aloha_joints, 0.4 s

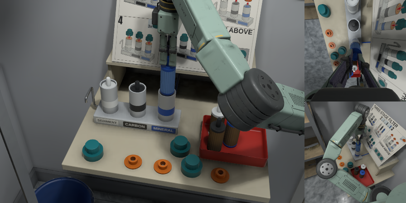R joints -59 118 64 95 58 110 124, 656 21 255, 0 0 -100, 13 -99 0, 12. Torso joints 558. Base. Camera 398 799 791, 28 -71 -65, -93 -38 1
[-1.027, 2.061, 1.120, 1.654, 1.007, 1.921, 2.165, 0.10, 0.558, 0.000, 0.000, 0.000]

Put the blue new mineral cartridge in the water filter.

[-1.031, 2.050, 1.125, 1.674, 1.015, 1.909, 2.158, 0.08, 0.558, 0.000, 0.000, 0.000]
